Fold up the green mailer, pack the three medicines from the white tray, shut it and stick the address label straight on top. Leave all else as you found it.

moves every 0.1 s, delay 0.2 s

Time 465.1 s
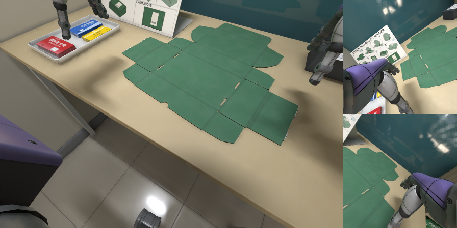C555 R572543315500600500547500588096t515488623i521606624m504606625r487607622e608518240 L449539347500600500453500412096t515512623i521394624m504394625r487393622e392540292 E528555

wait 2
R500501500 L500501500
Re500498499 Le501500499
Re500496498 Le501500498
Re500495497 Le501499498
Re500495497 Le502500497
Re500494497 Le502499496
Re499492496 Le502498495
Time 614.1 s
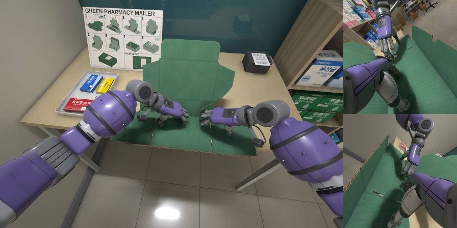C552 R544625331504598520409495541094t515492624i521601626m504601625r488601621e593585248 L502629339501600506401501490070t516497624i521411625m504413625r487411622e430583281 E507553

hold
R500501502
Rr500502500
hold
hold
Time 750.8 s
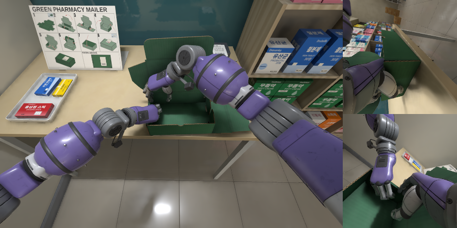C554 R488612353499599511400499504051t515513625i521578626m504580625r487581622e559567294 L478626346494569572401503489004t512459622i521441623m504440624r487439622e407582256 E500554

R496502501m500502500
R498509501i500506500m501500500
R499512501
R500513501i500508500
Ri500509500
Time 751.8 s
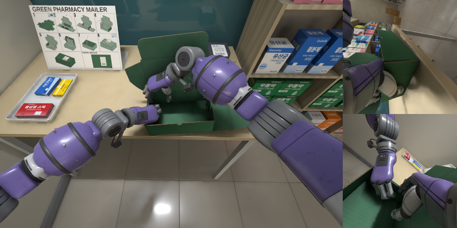C554 R488613353499599510400499504051t515513625i521580625m504579625r487581622e558568294 L477626346495568573401503490004t512459622i521441623m504440624r487440621e407582256 E500554

R515480496e519493500 L501509501
R531480493i500502500e533494496 L501506501502500501500
R542483490i500495501 L501504501501501500500
R542484489i500494501m500499500 L501501501
R529489492i500495500 L500500501
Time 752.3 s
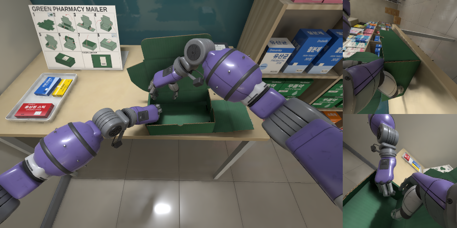C554 R496605350500599511400500504056t515513625i521587625m504581626r487581622e566566293 L478626345494569572401502490004t512459622i521441623m504440624r487440621e408582255 E500554

R513496497
L500501501501500499500
hold
hold
hold
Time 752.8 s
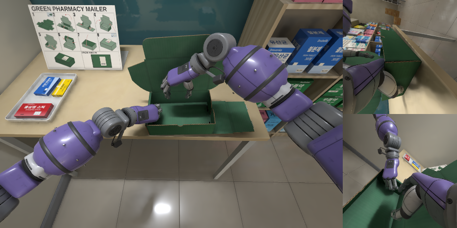C554 R506601347500599510400500504053t515513625i521580625m504580626r487581622e577565290 L478625345495569573401503490004t513459622i521441624m504440624r487439622e407582256 E500554

hold
R500502500
hold
R500502500
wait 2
R521499491
R543496482
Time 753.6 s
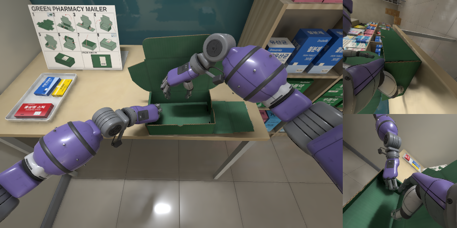C554 R506601347500599510400500503053t515513625i521580625m504580626r487581622e577565290 L478625345495569573401503490004t513459622i521441624m504439624r487439622e407582256 E500554

R556495478 L501501499501501501500
R554495478 L501501498501503502500
R551498478498504501500 L499501498500503502500
R548500478496508503500 L499501498500503502500
R547501478495510504500 L499501498501503502500
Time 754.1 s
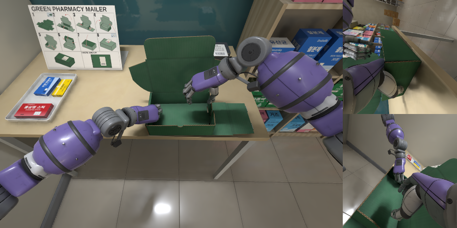C554 R528599338500599511400500504052t515513625i521580625m504580626r487581622e593565280 L478625345495568573400501493004t513459622i521441624m504439624r487439622e407581256 E500554

R547501478495511504500 L499500499501503502500
R547502478495511504500 L499500499500503502500
R546504479496510504500e530479462 L500500499500503502500t504478490i499511496m501506498r500504499
R544512481498506503500 Lt501492497i500504499m500502499r500501500
R542521483499502503500 Lt500501500i500499500m500499500r500499500
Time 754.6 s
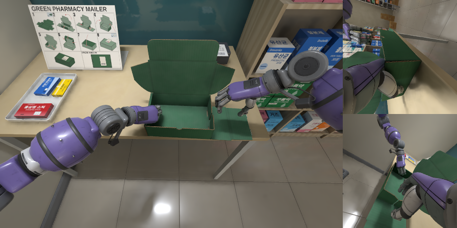C554 R553599326494600503403494523052t515513625i521580625m504580626r487581622e612560260 L478625344496569572400497498004t513459622i521441624m504439624r487439622e405579258 E500554

R542527483500500503500 L500501500t500501500i500499500
R540526485500500503500 Lt500501500i500498500m500498500r500498500
R525516490500500502500 Lt500501500i500498500m500497500r500497500
R509506497 Lt501507500i500494500m500495500r500495500
Lt502511501i500493501
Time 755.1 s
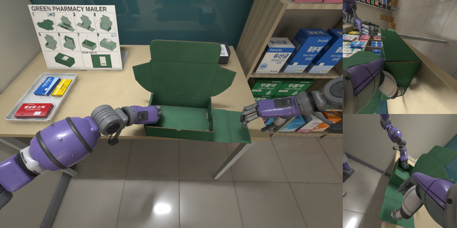C554 R573610318489599503404488526052t515513625i521580625m504580626r487581622e621552245 L478625344496569573400496499009t512462623i521438624m504437624r487437622e405578259 E500554

R499501500 Li500495501m500498501
Li500499501
hold
Lt501501500i500501500
hold
R500499500
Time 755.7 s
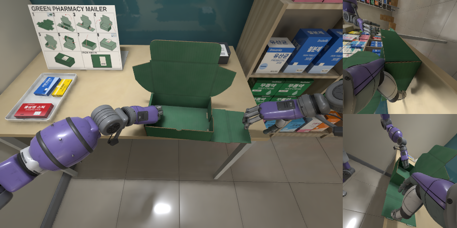C554 R574610318488599503404488526052t515513625i521580625m504580626r487581622e621552244 L478625344496569573400496499026t515473624i521432625m504433625r487433622e405578258 E500554

hold
hold
hold
L501487502491503499500t500504500i500496500m500496500r500496500
L501472503481505498500
L501463505475504497500
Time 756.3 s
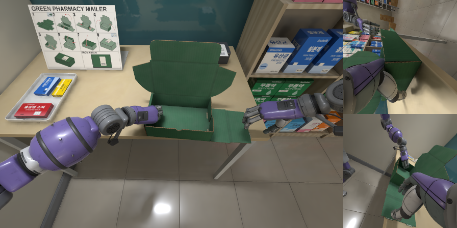C554 R574610318488599503404488526052t515513625i521580625m504580626r487581622e621552244 L478625344497570572400496499026t515474624i521433625m504433625r487432622e405578259 E500554

L502464504474503498500
L502463504474502499500
L504465503476501500500t500503500i500497500m500496500r500496500
L519477499478496500500t500509500i500491500m500491500r500491500
L535491495482491500500t500514500i500487500m500486500r500487500
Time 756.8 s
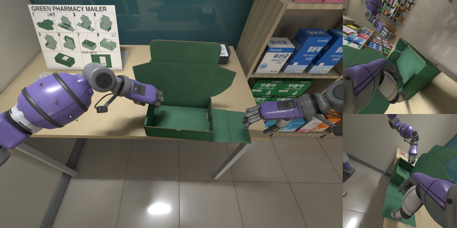C554 R574610318488599503404488526052t515513625i521580625m504580626r487581622e621552244 L479610345502591541400500505033t515477624i521429625m504429625r487429622e405565274 E500554

L545499493484488500500t500514500i500487500m500487500r500487500
R500500500 L542500494486488500500
L527500496491493500500
L510500499
L501500500
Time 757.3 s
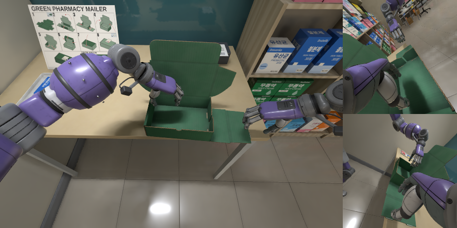C554 R574610318489599503404488526052t515513625i521580625m504580626r487581622e621552244 L495605342500600509400501491065t515493624i521413625m504413625r487413622e419563287 E500554

hold
hold
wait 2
L500504501
L500521505
L501540509
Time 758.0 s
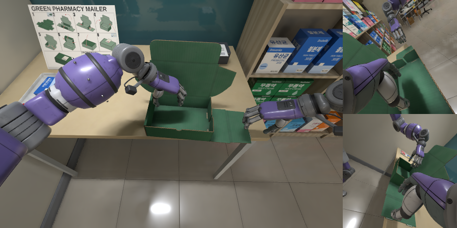C554 R574610318488599503404488526052t515513625i521580625m504580626r487581622e621552244 L498605341500600506401500489067t515495624i521412625m504412625r487412622e421564288 E500554

L501551511
L501548510500499500500
L501537506
L500524503
L500516501
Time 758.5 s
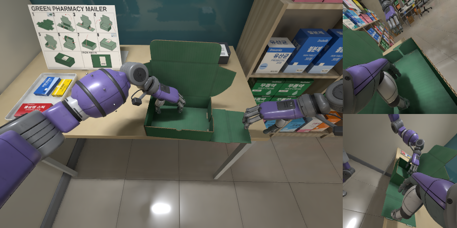C554 R574610318488599503404488526052t515513625i521580625m504580626r487581622e621552244 L498623345500600506401500488067t515495624i521412625m504412625r487412622e427570286 E500554

L500514499
L499515499
Lt500498501
Li500497501
Lt500496501i500496501
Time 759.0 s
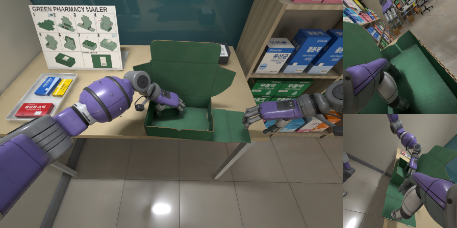C554 R574610318488599503404488526052t515513625i521580625m504580626r487581622e621552244 L499629347500600507401501488068t515496624i521414625m504412625r487412622e430572287 E500554

Li500495501
Rt500498500i500504501m500496498r500499500 Lt500495501
Rt500490501i498512501m500479488r500485495 Li500494500
Rt500485500i496516500m501467469r501469479
Rt501483499i495519497m502471460r502463456 Lt500495500i500493499
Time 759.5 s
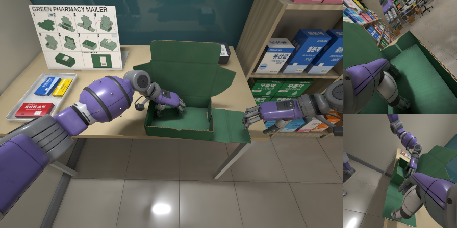C554 R574610318488599503404488526053t515513625i521582626m504579625r487581622e621552244 L499629347501600506401502488068t515496624i521415626m504412625r487412622e430572287 E500554

Rt500485498m502486468r502478454
Rt500489498m501496484r501493470 Lt500494500i499493500
Rm500498493 Li499493500
Rm500500495r500500496
Rm500501496 Li499492500
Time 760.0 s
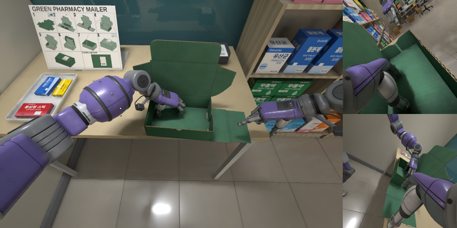C554 R574610318488599503404488526070t515489624i516605624m506543580r490541570e621552244 L499629347500600506401501488068t515496624i521413625m504412625r487412622e430572287 E500554

Ri500501500
hold
Rt500502501i500494502 Lt500494501
R501505502500500501500t500507502i500485502
R502510502501500502500t500512502i500483498 Li499492499
R502513501501500502500t500513501i500488494 Lt500494500
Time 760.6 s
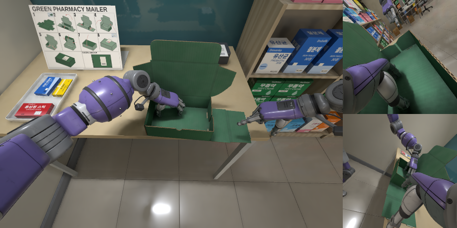C554 R574610318488599503404488526072t515487623i516606624m506544574r490541566e621552244 L498629347500600506401501488067t515495624i521413626m504412625r487412622e430572287 E500554

R502513501501500502500t500510500i500490486
R502513502500500502500i501490485 Lt500495500i501500500
R501514502500500503500t500502496i500497492 Lt500491500i501506501m500502500
R502514502501500503500t500506492i500497496 Lt500489500i500508501m500503500
R502513501501500502500t501511483 Lt500490500i500507501m500502500
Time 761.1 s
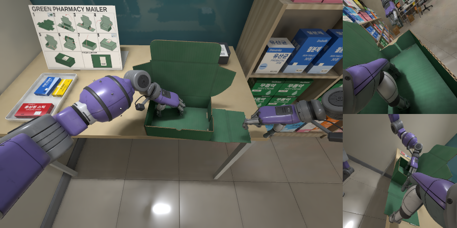C554 R575615318485599504405485526044t515504625i516581615m506544574r490541566e620555244 L499629347499600506401500488071t515496624i520408625m504412625r487412622e430572287 E500554

R502513501501500502500t500511485 Lt500491500
R502514501500500502500t500505498i501496498 Lt500492500i500505500m500499500
R502514501500500502500t499496502i500500499 Lt500494500
R501513501501500502500t499499499i500500501 Li500504500m500498500
R502513501501500502500t500506496i501496500m500500498r500500498 Lt500495501
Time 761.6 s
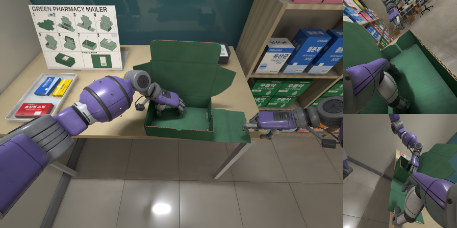C554 R576622318481598506406480526028t516517610i516576607m506544574r490541566e618559243 L499629347500600506401501488070t515497624i521409625m504414625r487412622e430572286 E500554

R501514501501500503500t501513495i502490497m500500497r500500497
R502514501t501500497i500502500m500500501r500500501 Lt500496501
R502513501500500502500t500496498m500500502
R501513502500500502500
R501513502501500502500 Lt500494501
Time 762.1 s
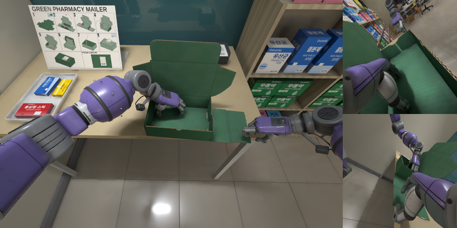C554 R576629318476597507406475525019t516523607i518570606m506543572r490540564e615564243 L499629347500600506401500488071t515498624i521409625m504413625r487412622e430572287 E500554

R501509502
R501505501500500501500 Lt500493500i500504501
Lt500491500i500506501m500501500
Lt500489500
R497503502502500506500 Lt500491501
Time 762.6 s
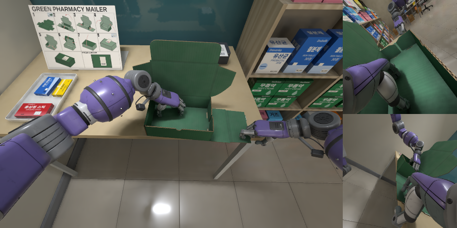C554 R577634318473596508407472525028t516517606i517576607m506544574r490541566e613568244 L499629347499600506401500488071t515497624i521409625m504413625r487412622e430572287 E500554

R492506502504500514500 Lt500493501i500505501m500500501
R486505502503500513500e489513502 Lm500499500
R482499503e496504500 Lt500494500
R485487503499500497500e507491497 Lt500491500i500505500
R489478502497500492500e515482496 Lt500489500i500507500m500501500
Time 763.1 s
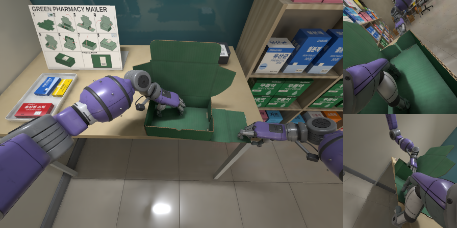C554 R573635318460591511412459524028t516517606i517576607m506544574r490541566e609572244 L499629347500600506401501488070t515497624i521409625m504414625r487412622e430572287 E500554

R489471503497500488500e518474498 Li500506500
R485471503496500487500 Lt500491501i500506501
R480473504496500486500 Lt500493501i500505501m500500501
R476479504495500485500 Lt500494501i500504501
R482487503497500490500 Lm500499500
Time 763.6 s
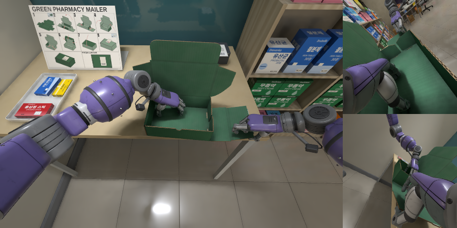C554 R566624319474596508407473525028t516517607i517576607m506544574r490541566e615563244 L499629347500600506401501488071t515497624i521409625m504413625r487412622e430572287 E500554

R492494503t500501500 Lt500492500i500505500
R498500502499501499500 Lt500490500i500506500m500500499
Lm500501500
R499501501500500500500 Lt500491501i500505501m500500501
Lt500492501
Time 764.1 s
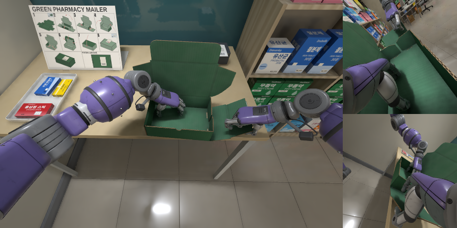C554 R560618319488599504404488526028t516517607i517576607m506544574r490541566e617559248 L499629347500600507401501488071t515498624i520409625m504414625r487412622e430572287 E500554

Lt500494500i500504500m500499500
R499500502500500501500 Lt500494500
R490493502502500509500
R479483502505500519500
R472476503505500518500 Lt500495501
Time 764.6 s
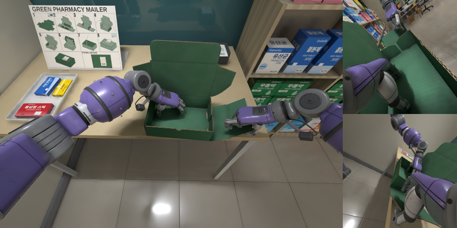C554 R560618319488599504404487526028t516517607i517576607m506544574r490541566e617559248 L499629347500600506401501488071t515497624i520409625m504414625r487412622e430572287 E500554

R471474504t501500499 Li500503501
R469476505499500500500
R466480505498500495500 Lt500495501
R464485506497500491500
R465491505497500490500 Lt500492500i500505500
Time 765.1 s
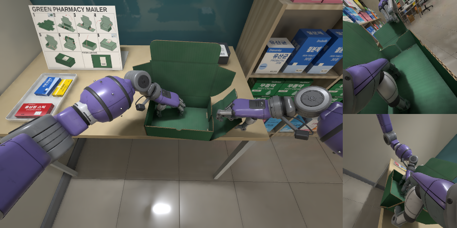C554 R546606320469595509409468525028t517517606i517576607m506544574r490541566e616561248 L499629347500600507401501488071t515497624i520409625m504414625r487412622e430572287 E500554

R467496505497501490500 Lt500489500i500506500m500501500
R469499505498501492500t499501499r501499499 Lt500488500i500507500
R478500504499500495500 Lt500490501i500506501
R491500503 Lt500491501i500505501
R514499501500501503500t499505497 Lt501493501i501504501m500499501
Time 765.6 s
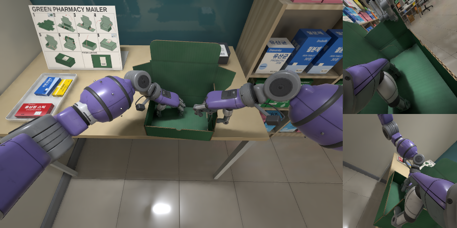C554 R530602322486599505405485526031t516514608i517576607m506544574r490541567e608564261 L499629347500600507401501488071t515498624i520409625m504413625r487412622e430572287 E500554

R538498498501501507500t499506496 Lt502495500i501503500m500499500
R550497496502501508500t499505497r500499498e528477467 Lt502496500i501502500m500499500
R548497497502500508500r500499499e524477470 Lt501497500
R543497498502500508500t500500499r499500500
R541497498502500508500t500498500
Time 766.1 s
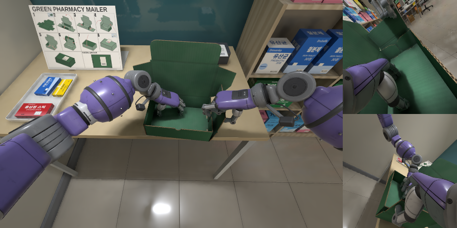C554 R540601321481598506406480526025t516520605i517576607m506544574r491540565e614560255 L499629347500600507401501488069t514496624i521410625m504414625r487412622e430572287 E500554

R541498501502501508500t500497501r500501501
R542500507501502507500 Lt501497501
R544501511501503506500t500498501
R544501511501503506500
R544501511502504506500 L497515497499501500500
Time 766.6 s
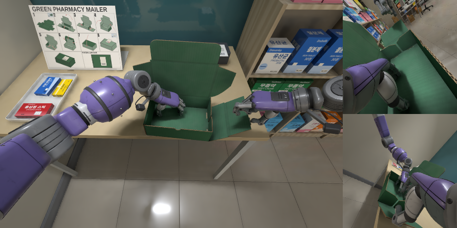C554 R561599321467594510410465526026t516519606i517576607m506544574r490540566e621552244 L499629347500600507401501488069t514496624i521410625m504414625r487412622e430572287 E500554

R542501511502503505500 Lt501498500
R529501508501502503500
hold
hold
Lm500498500
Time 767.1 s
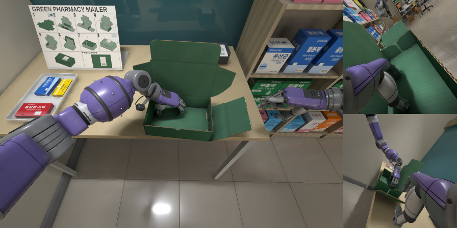C554 R582599326459590515415456529027t516518607i517576607m506544574r490540566e620554243 L499629347500600507401501488069t514496624i520411625m504414625r487412622e430572287 E500554

R500501501
hold
Ri499501501
Rt501497507i499505509m500500508r500499503
Rt504488515i501516516m499506527r500497519
Rt501478516i504524514m498532545r498519546
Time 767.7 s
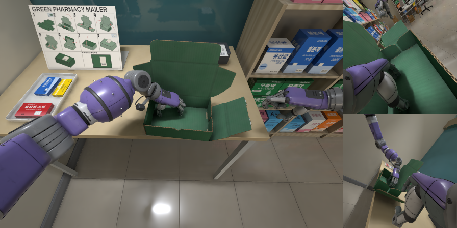C554 R582599326459590515415456530028t516517607i516577609m506543575r490540566e620554243 L499629347500600507401501488070t514496624i520411625m504412625r487412622e430572287 E500554

Rt499476509m499553539r496552551
Ri502507501m499548520r498566531
Rt498493499i502504499m499527504
Rt498497499m500515500
Rr500506499
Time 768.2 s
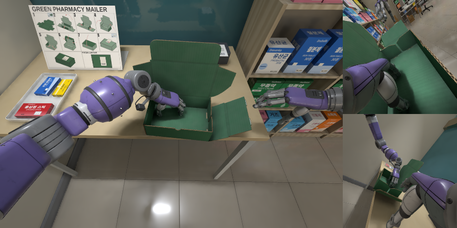C554 R582599326459590515415456530094t517490624i519603625m504595625r487595624e620554243 L499629347500600507401501488070t514496624i520411625m504412625r487412622e430572287 E500554

Rm500505500
hold
hold
R503506504500499503500t500510502i500490502m500494500r500495500
R505512505501498505500t500516502i500484502m500489500r500489500
R505515506502498506500t500515501i500485501m500488500r500489499
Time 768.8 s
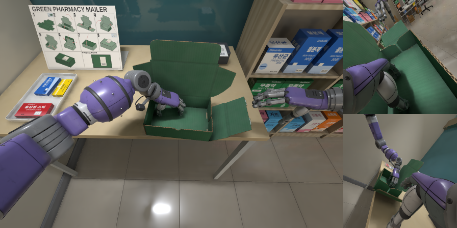C554 R582599326459590515415456530096t515488623i521606624m504606625r487607622e620554243 L499629347500600507401501488070t514496624i520411625m504412625r487412622e430572287 E500554

R505514505502498506500t500510500i500489500m500488500r500490499e491512511
R505514505502498506500t500507500i500497500m500489500r500489500
R504515505502498505500t500504500i500496500m500495500r500494500
R500515504501498503500t500499500i500501500m499500500r500495500
R496514503500499501500t500506500i500496500m500499500
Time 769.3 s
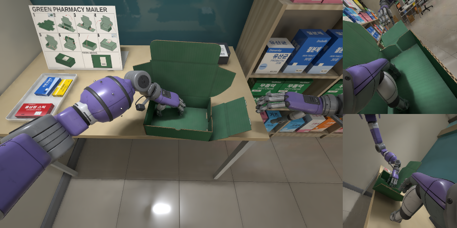C554 R584605328449585517419447525065t515507625i521586626m504588625r488590621e615561249 L499629347500600507401501488070t514496624i520411625m504412625r487412622e431572287 E500554

R495514502t500500499i500499500m500497500
R495515501t500504500i500497500m500497500
R496515502t501515498i500490499m500493499
R494513502t500499500i500500499m500499500
R486508503i500504500m500501500
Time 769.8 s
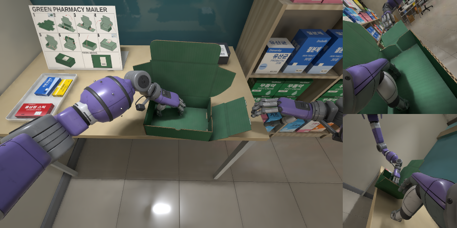C554 R583613329446583516420444523057t515512625i521583626m504584625r488585621e611566252 L499629347500600507401501488070t514496624i520411625m504412625r487412622e431572287 E500554

R478503504
R476496506500499501500i500502500
R477489507m500501500
R478485507500498502500e502497503
R480483507500497502500
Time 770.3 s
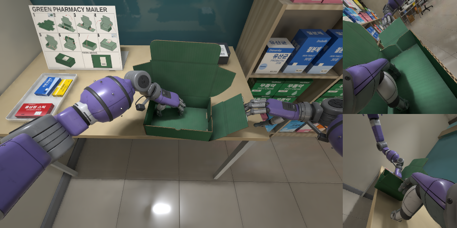C554 R574614330446582516421443522059t515510624i521584625m504584625r488585621e610569252 L499629347500600507401501488070t514496624i520411625m504412625r487412622e431572287 E500554

R480484508501497502500
R479486508501497502500
R477490508500498502500
R475493508500498503500m500501500
R474494508501498503500
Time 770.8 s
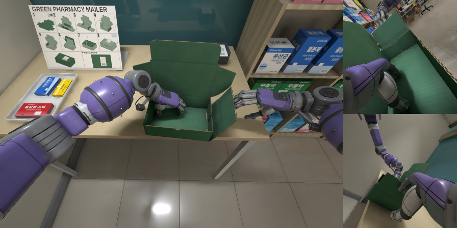C554 R564606333443581514421441518059t515510624i521584625m504584625r488585621e609568254 L499629347500600507401501488070t514496624i520411625m504412625r487412622e430572287 E500554

R474495508501498503500
R474498508501498504500
R474501508500499504500
R473504508500499504500
R474506508501499504500t500498500i500502500m500501500r500501500e487508509
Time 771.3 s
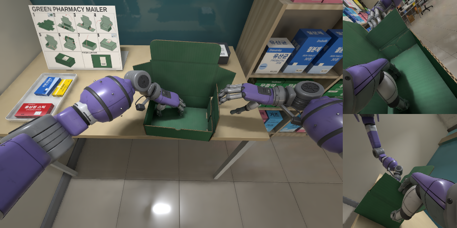C554 R551603336438578513424437515059t515510624i521584625m504584625r488585621e605572258 L499629347500600507401501488070t514496624i520411625m504412625r487412622e430572287 E500554

R479510507502499504500i500504500
R484513506502499503500t500501500i500503501m500499500r500499500
R487515504502499501500r500498500
R489514504502500497500
R492512503501501491500i500501500
